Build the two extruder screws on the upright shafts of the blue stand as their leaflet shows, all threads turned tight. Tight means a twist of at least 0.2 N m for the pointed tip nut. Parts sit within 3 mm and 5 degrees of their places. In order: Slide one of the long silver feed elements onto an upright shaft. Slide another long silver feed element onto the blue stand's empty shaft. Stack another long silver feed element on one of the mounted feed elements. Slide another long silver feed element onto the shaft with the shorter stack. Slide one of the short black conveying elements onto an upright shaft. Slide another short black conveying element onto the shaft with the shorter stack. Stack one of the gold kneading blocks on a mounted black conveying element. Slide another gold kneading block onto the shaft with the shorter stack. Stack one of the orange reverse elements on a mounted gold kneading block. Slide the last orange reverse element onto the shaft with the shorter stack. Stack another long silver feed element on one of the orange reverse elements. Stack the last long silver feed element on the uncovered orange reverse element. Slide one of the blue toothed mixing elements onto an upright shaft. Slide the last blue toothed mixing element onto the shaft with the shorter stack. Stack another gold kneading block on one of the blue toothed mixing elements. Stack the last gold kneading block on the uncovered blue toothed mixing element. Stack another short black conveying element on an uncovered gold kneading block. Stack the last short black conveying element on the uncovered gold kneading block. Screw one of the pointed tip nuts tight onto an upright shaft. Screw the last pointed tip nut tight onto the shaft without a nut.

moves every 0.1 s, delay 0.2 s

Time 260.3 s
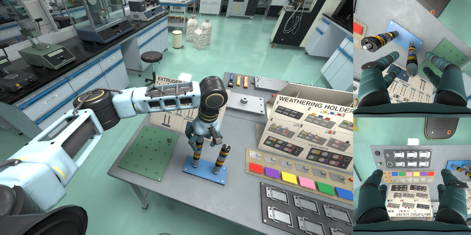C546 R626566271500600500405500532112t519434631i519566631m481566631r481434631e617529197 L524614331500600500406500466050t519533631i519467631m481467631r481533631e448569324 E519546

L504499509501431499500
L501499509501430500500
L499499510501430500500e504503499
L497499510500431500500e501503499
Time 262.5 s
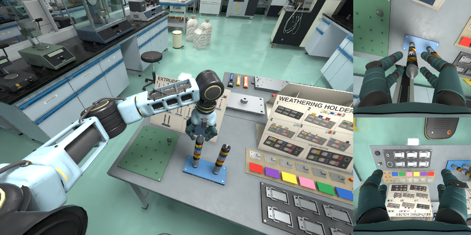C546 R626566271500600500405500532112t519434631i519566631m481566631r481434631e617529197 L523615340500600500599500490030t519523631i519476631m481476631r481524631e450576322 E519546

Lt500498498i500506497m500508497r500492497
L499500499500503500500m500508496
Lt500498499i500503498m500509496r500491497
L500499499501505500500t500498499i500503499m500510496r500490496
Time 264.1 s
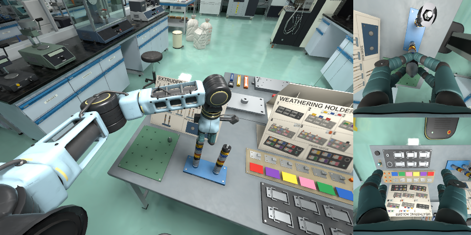C546 R626566271500600500405500532112t519434631i519566631m481566631r481434631e618529197 L527615334500600500479500402000t519509627i519495626m481482631r481518630e453570323 E519546

L489500493499570500500t500486494i500519491m500527488r500472488
L487500496499570500500t500486494i500520490m500526487r500472487
L487499498499570500500m500527487r500472487e491491502
L487499500500570500500t500498499i500504498m500519492r500480492
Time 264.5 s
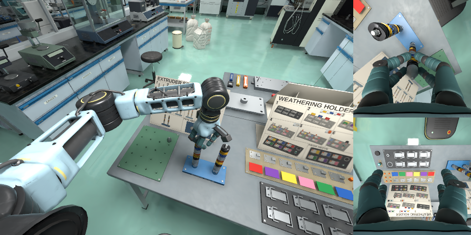C546 R626566272500600500405500532112t519434631i519566631m481566631r481434631e617529198 L525615331500600501411501455000t519508627i519494626m481483630r481518630e448569324 E519546

L488499502500570500500t500505502i500494502m500510497r500490497
L489500505500570500500t500509503i500487504m500503499r500497499
L490500506500570501500
L491500507501570500500t500497498i500504498m500517493r500484494
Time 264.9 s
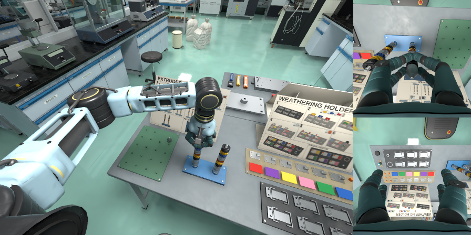C546 R626566272500600500405500532112t519434631i519566631m481566631r481434631e617529198 L521615331501600500408501540000t519509628i519495626m481481631r481519631e444567324 E519546

L494499509501570500500t500485493i500521489m500529486r500472487
L497499510500570500500t500481491i500527485m500535481r500467482e500493501
L500499511500570500500t500488494i500519489m500534481e503493501
L504499510501570500500t500495498i500509496m500526488r500474488e505493501
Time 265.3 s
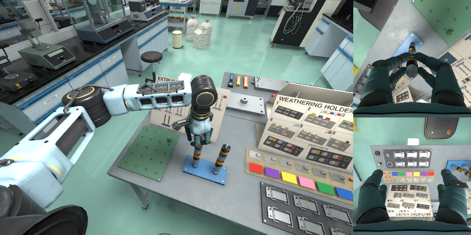C546 R626566271500600500405500532112t519434631i519566631m481566631r481434631e617529198 L518615334500600500474500596000t519509627i519494626m481481631r481518630e442566324 E519546

L506499509501570500500t500501500i500499500m500517493r500484493e508494501
L506500508501568500500t500508503i500490504m500508497r500493498e509494501
L504500507501558499500t500510504i500486505m500504499r500498500
L503500504500544499500t500504502i500494503m500509497r500492498
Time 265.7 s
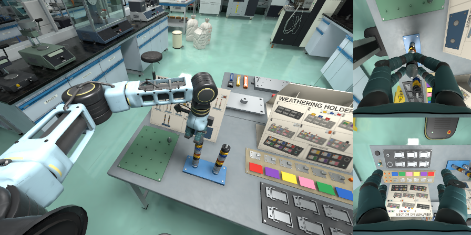C546 R626566272500600500405500532112t519434631i519566631m481566631r481434631e617529198 L519615337499600499558501582000t519508627i519496625m481482631r481518630e444564325 E519546

L502500501500525500500t500491496i500512494m500523490r500478491
L501500499500511500500t500481490i500527484m500535481r500466481
Lm500535481
L499499497t500492496i500512492m500531483r500471484
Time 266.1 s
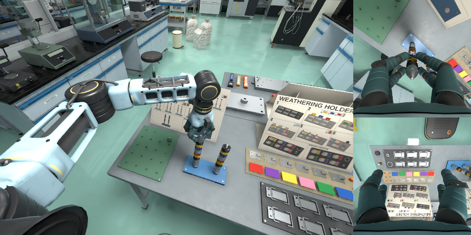C546 R626566271500600500405500532112t519434631i519566631m481566631r481434631e617529197 L521615339500600500594501535006t519512629i519489628m481481631r481518631e446562325 E519546

L499499497t500499500i500503498m500522490r500479491
Lt500505503i500494503m500512496r500489496
Lt500508503i500490504m500508497r500493497
L499499497500498500500t500512503i500486505m500502499r500499499
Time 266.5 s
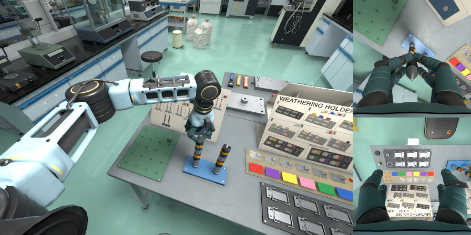C546 R626566271500600500405500532112t519434631i519566631m481566631r481434631e617529197 L521615339500600500595500533000t519508626i519496625m481482631r481518631e446562324 E519546

L499499497500496500500t500517503i500480504m500492500r500508500
L498499497500494500500t500519502i500478503m500487500r500514500
L498500498500491500500m500486500r500514501
L496500498500481500500m500491500r500509500
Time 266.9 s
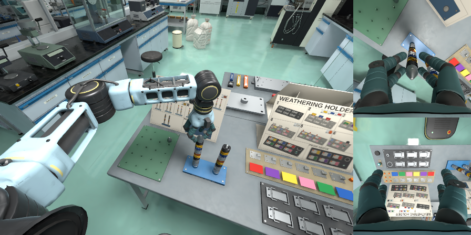C546 R626566271500600500405500532112t519434631i519566631m481566631r481434631e617529197 L521615339500600500594501535029t519524631i519479630m481478631r481522631e446562325 E519546

L494500497500468500500t500502500m500496500r500503500
L492500495500452500500i500499500
L492500492500440500500t500499500
L493499490500433500500e493503499
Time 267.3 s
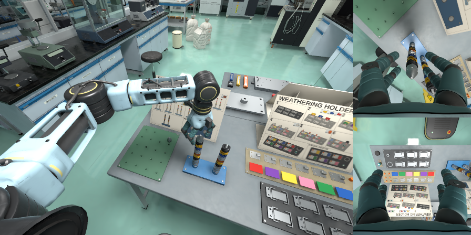C546 R626566271500600500405500532112t519434631i519566631m481566631r481434631e617529197 L520615339499600500580501561051t519534631i519466631m481467631r481533631e445563325 E519546

L495499489500431500500e497501500
L498500488500431500500
L500500488500431500500
L502499489499430500500
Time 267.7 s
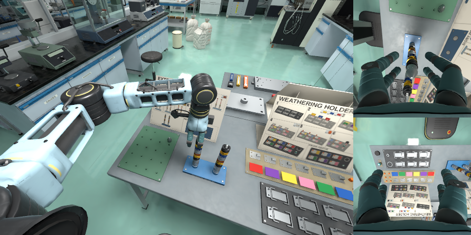C546 R626566271500600500405500532112t519434631i519566631m481566631r481434631e617529197 L518615335500600500508500600050t519533631i519466631m481467631r481533631e442564325 E519546

L504499490499430500500
L507500492500430500500e507505499
L508500493500431500500e508504499
L509500496500431500500e509504499
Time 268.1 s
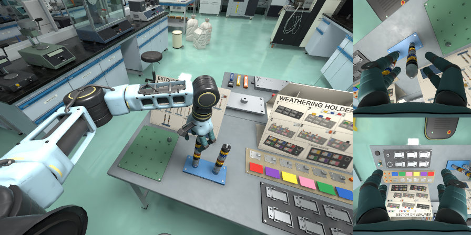C546 R626566271500600500405500532112t519434631i519566631m481566631r481434631e617528197 L520615332500600500428500569050t519533631i519466631m481467631r481533631e443566324 E519546

L509499498500431499500e511505499
L509500500500430499500e511505499
L509500502500430499500e511504499
L508500505500430500500
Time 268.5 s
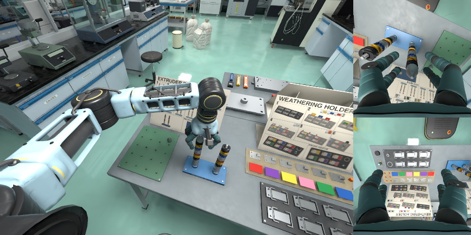C546 R626566272500600500405500532112t519434631i519566631m481566631r481434631e617529197 L523615330500600500401500488050t519533631i519466631m481467631r481533631e447568324 E519546

L507499507500431500500
L505499508500431500500
L503499509500431499500
L500500510501430499500e503504499
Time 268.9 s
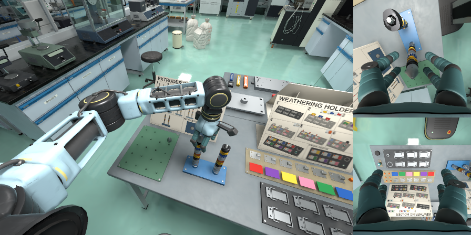C546 R626566271500600500405500532112t519434631i519566631m481566631r481434631e617529197 L527615333499600500447499415050t519533631i519466631m481467631r481533631e451570324 E519546

L497500510501430500500e501503499
L495500510501431500500e500504499
L493499509500431500500e500505499
L491499507500431500500
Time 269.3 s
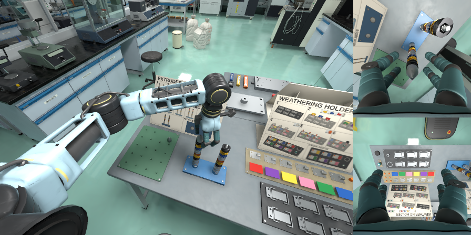C546 R626566271500600500405500532112t519434631i519566631m481566631r481434631e617529197 L527615336500600500532500405050t519533631i519466631m481467631r481533631e452572323 E519546

L490499505500433500500
L491500503501445500500
L493500501500460500500
L495500500500478500500
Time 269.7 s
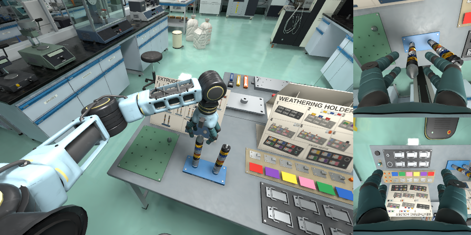C546 R626566271500600500405500532112t519434631i519566631m481566631r481434631e617529197 L524615339500600500593500462050t519533631i519466631m481467631r481533631e451574322 E519546

hold
hold
hold
L499499500500501500500t500493500i500507500m500507500r500493500
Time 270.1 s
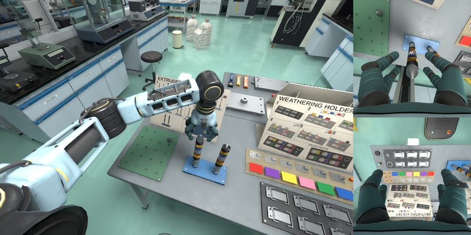C546 R626566271500600500405500532112t519434631i519566631m481566631r481434631e617529197 L523615340500600500599500489050t519533631i519466631m481467631r481533631e450576322 E519546

L499499500500502500500t500488500i500512500m500512500r500488500
L499499499500503500500t500488500i500512500m500512500r500488500
L499499499501503500500t500488500i500512500m500512500r500488500
L499499499501503500500t500489500i500512500m500512500r500488500
L499500499500503500500t500497499i500505499m500505499r500495499
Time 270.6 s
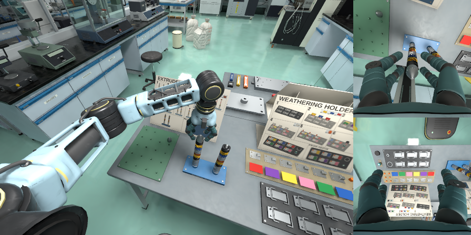C546 R626566271500600500405500532112t519434631i519566631m481566631r481434631e617529197 L523615340500600500599500487030t519523631i519476631m481476631r481524631e450576322 E519546

L499500499t500493496i500513494m500514494r500485494
L499500499500502500500t500486492i500522487m500526486r500473486
L499500499500503500500t500482490i500527483m500533480r500466480
L499499499500505500500t500488493i500519488m500533481
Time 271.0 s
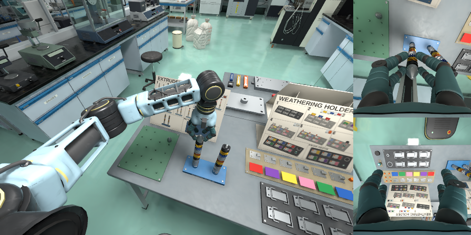C546 R626566271500600500405500532112t519434631i519566631m481566631r481434631e617529197 L523615340500600500599500484010t519513630i519487630m481482631r481519631e450576322 E519546

L501499499500516500500t500495498i500509496m500525488r500474487
L503499498500529500500t500502501i500500501m500516494r500483493e504492502
L505499496500547500500t500508503i500490504m500506498r500493497
L506499494500560499500t500510504i500487505m500502499r500497499
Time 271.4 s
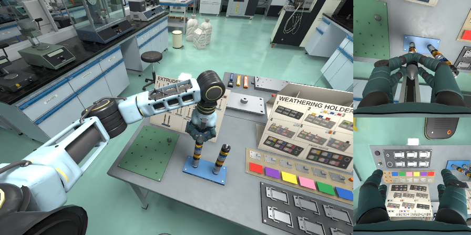C546 R626566271500600500405500532112t519434631i519566631m481566631r481434631e617529197 L524615339499600500597500476000t519507626i519496625m481483631r481518631e451575322 E519546

L505500490500567499500t500504501i500494502m500508497r500491497
L503499489500569499500t500491496i500512494m500522490r500477490
L502499489500570500500t500481490i500527484m500533481r500466481e502491502
L501499489500570500500i500523486m500533481
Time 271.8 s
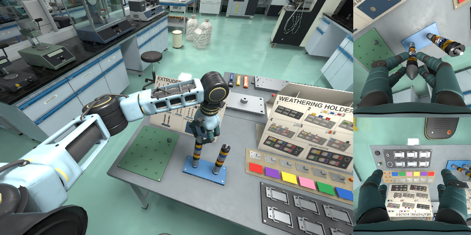C546 R626566271500600500405500532112t519434631i519566631m481566631r481434631e617529197 L526615338500600500560500420013t519515630i519486629m481481631r481519631e452573322 E519546

L500499489500570499500t500492496i500512493m500530484r500471484
L500499489500570500500t500499500i500503499m500521491r500480491
L495499490500570500500t500505503i500494503m500512496r500489496
L494499490499571500500t500511504i500485505m500502500r500498500
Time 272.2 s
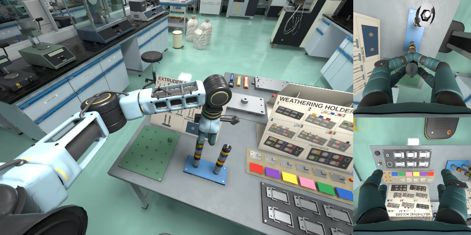C546 R626566272500600500405500532112t519434631i519566631m481566631r481434631e618529197 L527615334500600500476501403000t519507626i519496624m481482630r481517630e453570323 E519546

L493499490499571500500e493493502
L491499493500570500500t500497498i500503498m500515494r500485494e491492502
L489500497500570500500t500484493i500521489m500529486r500471486
L488500501499566500500t500481491i500528485m500534481r500465481
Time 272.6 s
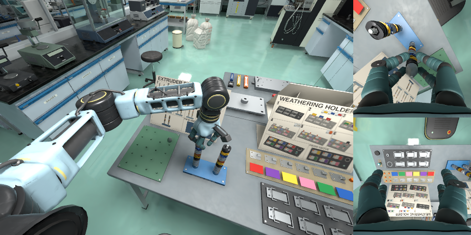C546 R626566271500600500405500532112t519434631i519566631m481566631r481434631e618529197 L525615331500600500410500457014t519516630i519486629m481481631r481519631e449569323 E519546

L490500502499549500500t500488494i500519489r500466481
L494500501500528500500t500496498i500507496m500524488r500474487
Lt500502501i500498501m500516494r500483493
L497499498500504501500t500508503i500489504m500506498r500492497
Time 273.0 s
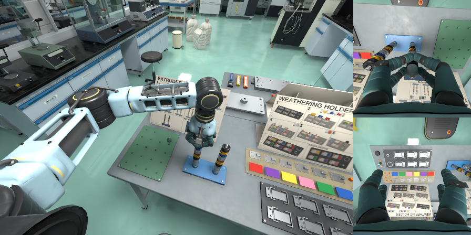C546 R626566272500600500405500532112t519434631i519566631m481566631r481434631e617529197 L521615331500600499406501535000t519507626i519497624m481483630r481518631e445567324 E519546

L497499497t500510504i500485505m500502499r500497499
Lt500504502i500493503m500508497r500491497
L498500497500500500500t500491496i500512494m500522490r500477490
L498500498t500481490i500527485m500534481r500466481
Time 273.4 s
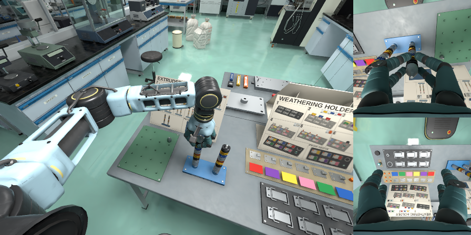C546 R626566271500600500405500532112t519434631i519566631m481566631r481434631e617529197 L521615331500600500410500545009t519514629i519488627m481481631r481519631e444567324 E519546

L497499498500506500500
L495499499500518500500t500492496i500512493m500531484r500470484
L493499501500535500500t500499500i500503499m500522491r500478491
L491499503500552500500t500505503i500494503m500513496r500488496
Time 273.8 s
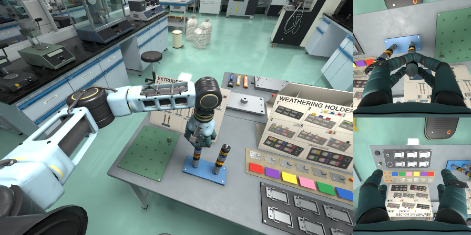C546 R626566271500600500405500532112t519434631i519566631m481566631r481434631e617529197 L520615331500600500412500547000t519507625i519496624m481482630r481517630e444567324 E519546

L491499506500563500500t500511505i500485506m500503500r500498500e496492501
L494499509500568500500t500510503
L497500510500560500500t500499499i500501500m500515495r500486495
L499500507500540500500t500485493i500520490m500528487r500472487
